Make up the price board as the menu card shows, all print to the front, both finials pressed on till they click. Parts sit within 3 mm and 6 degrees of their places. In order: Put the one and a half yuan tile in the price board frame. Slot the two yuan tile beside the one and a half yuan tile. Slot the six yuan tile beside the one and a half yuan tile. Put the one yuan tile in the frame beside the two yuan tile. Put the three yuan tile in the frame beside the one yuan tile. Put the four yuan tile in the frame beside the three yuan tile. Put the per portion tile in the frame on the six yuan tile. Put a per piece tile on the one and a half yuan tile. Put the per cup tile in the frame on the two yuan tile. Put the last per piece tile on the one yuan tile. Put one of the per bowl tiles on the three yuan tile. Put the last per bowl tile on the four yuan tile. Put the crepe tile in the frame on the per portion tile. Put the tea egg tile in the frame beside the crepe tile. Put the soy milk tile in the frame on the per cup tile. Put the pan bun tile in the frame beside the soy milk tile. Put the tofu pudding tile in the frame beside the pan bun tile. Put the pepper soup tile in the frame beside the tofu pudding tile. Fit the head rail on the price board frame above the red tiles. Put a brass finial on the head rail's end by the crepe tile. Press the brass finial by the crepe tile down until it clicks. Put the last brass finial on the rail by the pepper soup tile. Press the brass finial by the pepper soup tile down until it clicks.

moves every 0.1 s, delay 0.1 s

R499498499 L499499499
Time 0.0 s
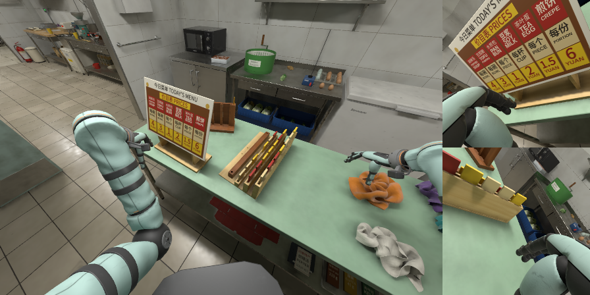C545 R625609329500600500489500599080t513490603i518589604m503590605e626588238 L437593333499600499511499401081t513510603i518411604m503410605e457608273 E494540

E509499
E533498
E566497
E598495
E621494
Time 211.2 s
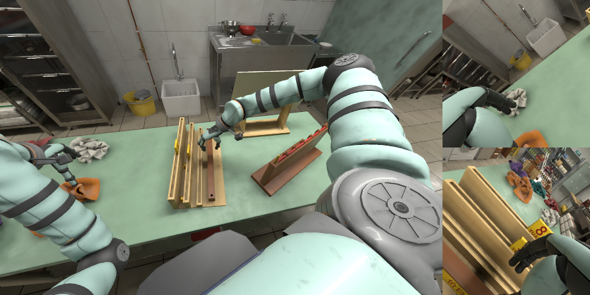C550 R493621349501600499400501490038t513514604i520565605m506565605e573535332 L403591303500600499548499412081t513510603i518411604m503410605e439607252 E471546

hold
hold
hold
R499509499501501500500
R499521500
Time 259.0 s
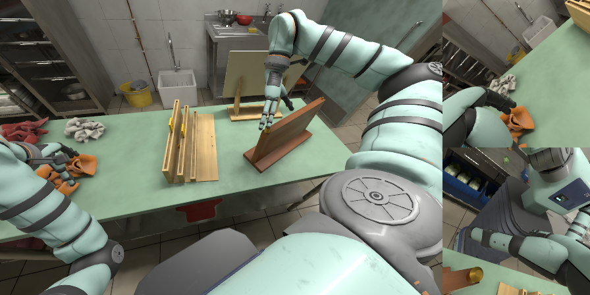C551 R535572345503599513465513407080t583527578i523621582m504629586e595536319 L404592300500600498548498412081t513510603i518411604m503410605e437608249 E471546

R453513514517527497500t502490498
R452514514517526496500t502490498
R452515514516526494500t502489498
R452515515515527492500t501489497
R451515515514526491500t500487497
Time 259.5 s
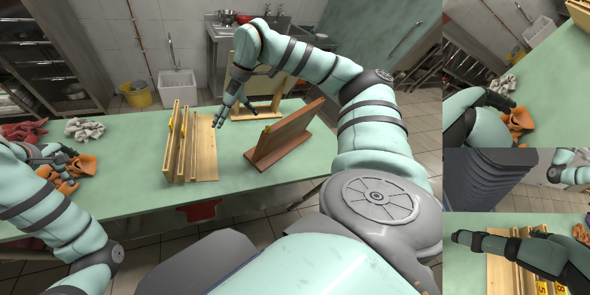C551 R510581354526590535430542443080t586512575i523621582m504629586e577543330 L404592300500600498548498412081t513510603i518411604m503410605e437608249 E471546

R451516515513526489500t499485497
R452518516512526488500t500485495
R452520516511525487500t499486496
R455521515510524487500t498489497
R459522514508522488500t497492499
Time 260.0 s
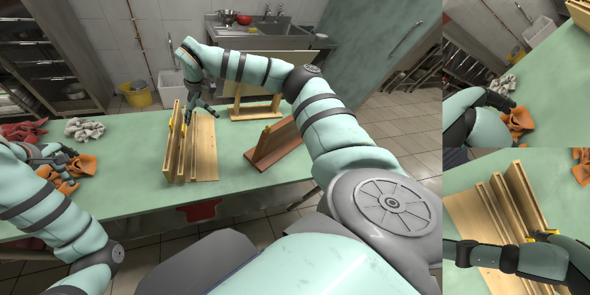C551 R486592363563572529427567491080t585491569i523621582m504629586e541545335 L404592300500600498548498412081t513510603i518411604m503410605e438608249 E471546

R471519510506515491500t496493500
R484514505504508495500t495493501
R494508502502503498500t493494504
Rt492495506
Rt493497505
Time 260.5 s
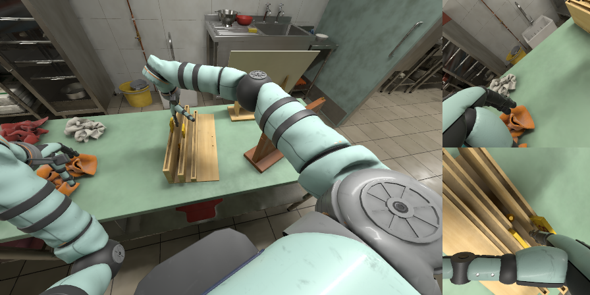C551 R475600367576562519436576510080t579481570i523621582m504629586e524548331 L404592300500600498548498412081t513510603i518411604m503410605e438608249 E471546

R501498499501500500500t494497504
Rt493497504
Rt492498506
R501505499t492498505
R501514500501500501500t492498505
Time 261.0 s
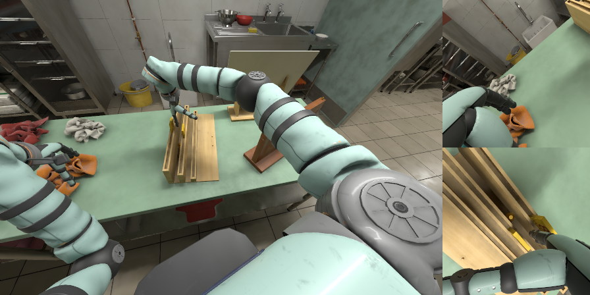C551 R475600367576562520436576510080t567477581i523621582m504629586e524549331 L404592300500600498548498412081t513510603i518411604m503410605e438608249 E471546

R501521500t492498504 L501498499
R501526499t492498504
R500528499t492498503
R500528499t492498503e493515495
R501526499t492498503e493510495
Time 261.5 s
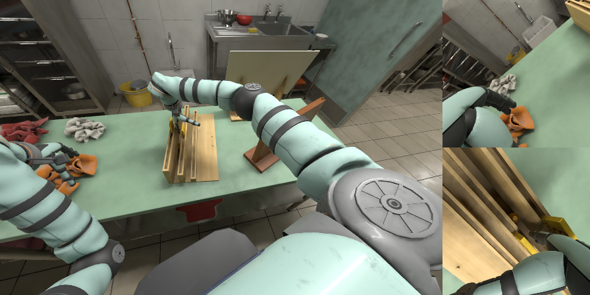C551 R475613368576562520435575511080t555475587i523621582m504628586e522556330 L404592300500600498548498412081t513510603i518411604m503410605e438608249 E471546

R501521499t491499503e493509496
R500515499t492498502
R500511498t492498501
R501506497t491499502
R501502495t491499502
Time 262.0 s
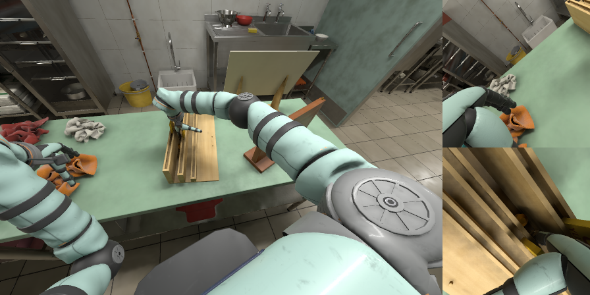C551 R475625368576562520435575511080t541473592i523621582m504628586e520561328 L404592300500600498548498412081t513510603i518411604m503410605e438608249 E471546

R501500489t489500502
R502499481t490500502
R503498477t491500501
R503498477t490500501
R502498478t490500501
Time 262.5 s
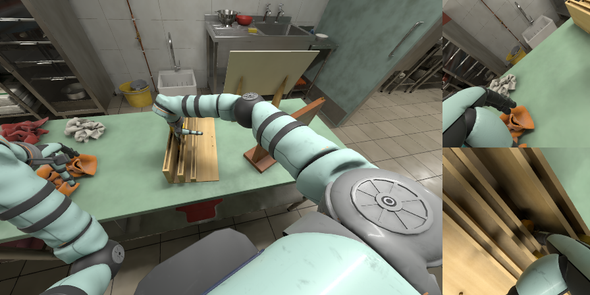C551 R476625360575562521435575511080t526473595i522621582m504628586e526561330 L404592300500600498548498412081t513510603i518411604m503410605e438608249 E471546

R502498479t490501501
R502499479
R502499478
R502499478
R502499479
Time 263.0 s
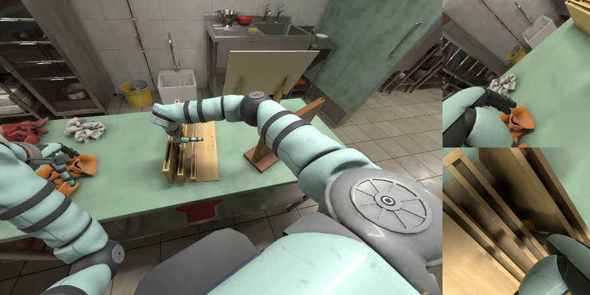C551 R477625349576562520435575511080t515475597i522621582m504628586e528560331 L404592300500600498548498412081t513510603i518411604m503410605e438608249 E471546

R502498479
R502498479
R502499479
R502499478
R502499478
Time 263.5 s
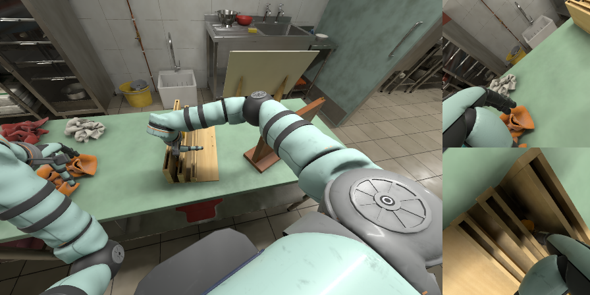C551 R478625337576562520435575511080t515475596i522621582m504628586e530561331 L404592300500600498548498412081t513510603i518411604m503410605e438608249 E471546

R502498479
R502498479
R502499479
R502499479
R502499479
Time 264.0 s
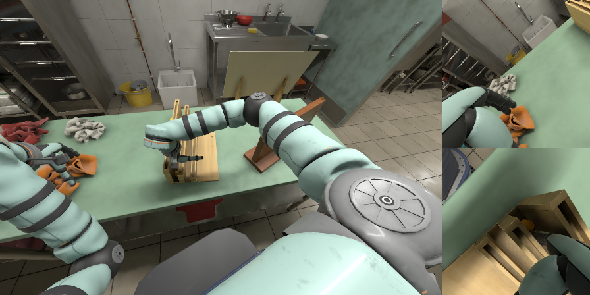C551 R479625327576562520435575511080t515475596i522621582m504628586e530561331 L404592300500600498548498412081t513510603i518411604m503410605e438608249 E471546

R502499484
R501499491
R500498496
hold
R500494500
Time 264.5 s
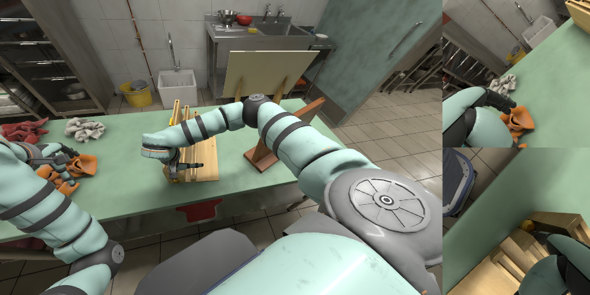C551 R479625320576562520435575511080t515475596i522621582m504628586e529562331 L404592300500600498548498412081t513510603i518411604m503410605e438608249 E471546

R500489500
R500479501
R500468501
R500460500
R500455500
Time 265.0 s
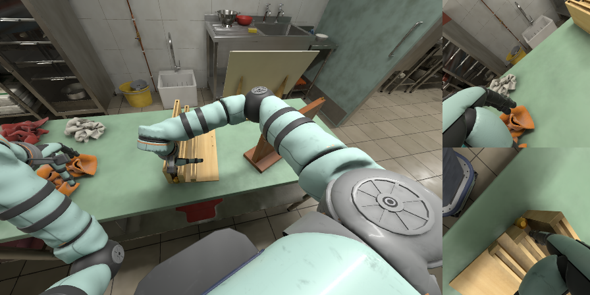C551 R479617321576562520435575511080t515475596i522621582m504628586e529556332 L404592300500600498548498412081t513510603i518411604m503410605e438608249 E471546

R500458499
R501465498
R501478499
hold
hold
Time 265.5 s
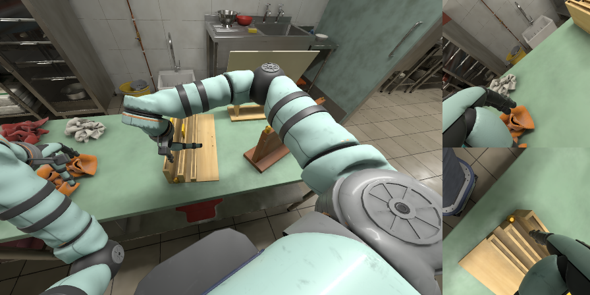C551 R479598321575562520435575511080t515475596i523621582m504629586e530544333 L404592300500600498548498412081t513510603i518411604m503410605e438608249 E471546

hold
hold
hold
R501498499
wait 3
R501499499i500498502m500500501
Rt499504502i499490510m501493507
Rt499509505i498479517m501479515
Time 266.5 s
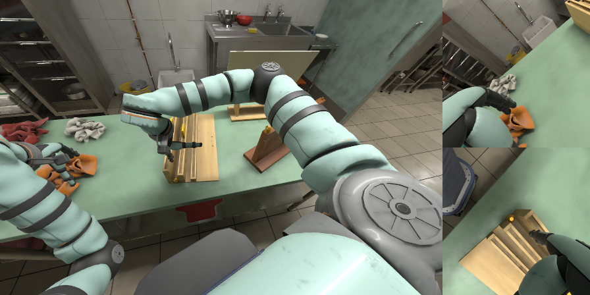C551 R479598321576562520435575511080t515475596i522619583m504629586e530544333 L404592300500600498548498412081t513510603i518411604m503410605e438608249 E471546

Rt499513506i498474518m501471516
Rt499511505m501473511
hold
Ri500494502m501490502
hold
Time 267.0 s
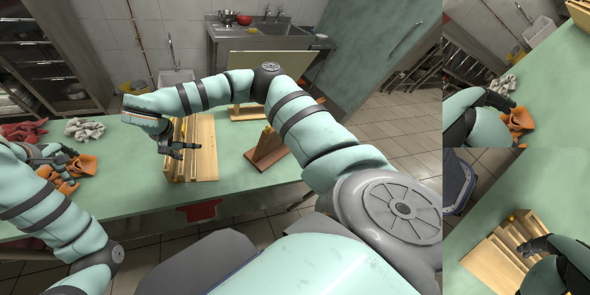C551 R479598321576562520435575511080t513488603i520592603m505594605e530544333 L404592300500600498548498412081t513510603i518411604m503410605e438608249 E471546

Rt500502500i500496501m500496500
R500499499500497501500t500507501i500490501m500492500
R498499498499492502500t500512501i500485501m500488500
R496500496497484505500t500515501i500485501m500488500
R494502493496475508500t500513500i500486500m500488500
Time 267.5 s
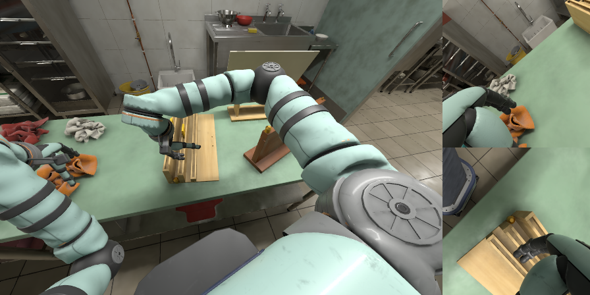C551 R478598321572564526433574504067t513498604i520577605m506581605e532544333 L404592300500600498548498412081t513510603i518411604m503410605e438608249 E471546

R493504493494468509500t500512500i500489500m500488500
R492504493492465508500t500510500i500495500m500488500
R492504493491464508500t500504500i500497500m500495500
R492506494490464507500t500503500m500495500
R491507495489464505500t500501500m500499500
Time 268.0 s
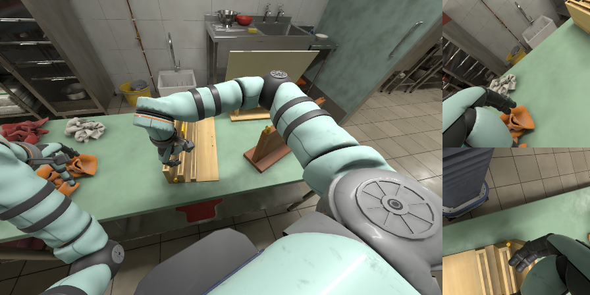C551 R473601319539578549434561457040t513513604i520565605m506566605e537549335 L404592300500600498548498412081t513510603i518411604m503410605e438608249 E471546

R491507496488464504500t500499500
R491508495488464502500t500501500i500499500m500499500
R490510495488464500500t500507499i500496500m500496499
R490512496488465499500t500501500i499500500m500499500
R491514497489468498500t499500500i500501500
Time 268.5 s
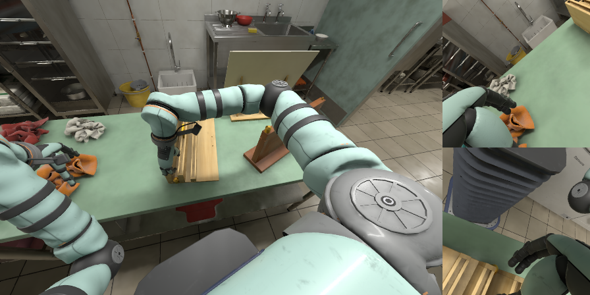C551 R466607316501590543478542412035t513515604i520562605m506563605e539555334 L404592300500600498548498412081t513510603i518411604m503410605e437608249 E471546

R493514498493476498500t500498500
R496513498497486498500
R499508498499493499500
hold
R501500499
